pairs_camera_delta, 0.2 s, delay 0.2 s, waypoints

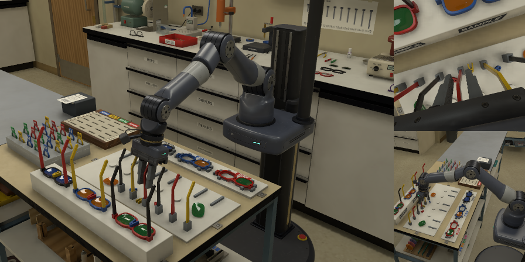R -153 151 1251, -16 96 24, -74 -28 61, 26. Base. Camera 730, 1 -91 -41

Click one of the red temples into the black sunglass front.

position x=+0 y=+0 z=+0 rotation rx=+0.0 ry=+0.3 rz=+0.0 grip=-24 | base forward=+0 left=+0 turn_left=+0.0
